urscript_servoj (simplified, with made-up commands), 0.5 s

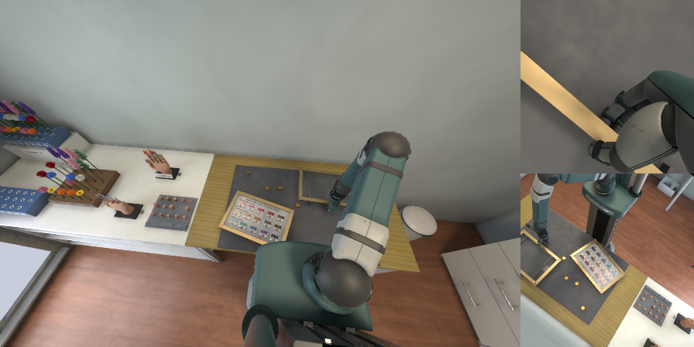R joints 22 65 104 10 161, 487 -176 42, 60 -3 -80, -80 5 -60, 12, tips 15 38 123, 22 65 125, 4 65 124. Torso joints 807. Base. Camera 11 181 967, 56 6 -83, 11 -99 0
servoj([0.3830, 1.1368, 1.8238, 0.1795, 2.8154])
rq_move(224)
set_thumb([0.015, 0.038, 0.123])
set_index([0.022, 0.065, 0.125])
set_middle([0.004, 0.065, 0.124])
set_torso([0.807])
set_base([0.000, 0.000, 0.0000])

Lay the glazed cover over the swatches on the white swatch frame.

servoj([0.3717, 0.9865, 1.8693, 0.2879, 2.8260])
rq_move(255)
set_thumb([0.017, 0.052, 0.118])
set_index([0.021, 0.053, 0.122])
set_middle([0.004, 0.061, 0.123])
set_base([0.000, 0.000, 0.0002])
